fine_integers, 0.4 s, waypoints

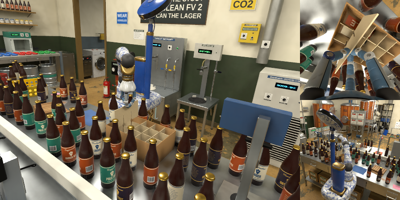R 463 405 230, -4 -2 -100, -2 100 -2, 0, tips 0 -8 146, 5 5 146, -5 4 146. Base. Camera 1202 1081 632, -77 -54 -34, -59 80 5
46296,40452,23008,343,-30970,377,0,0,-846,14635,534,454,14578,-533,444,14616,0,0,0

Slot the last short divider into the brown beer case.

45857,40439,16280,324,-31476,455,2103,100,1352,13237,-1567,-1146,12878,1867,-1248,12521,21,-1,0
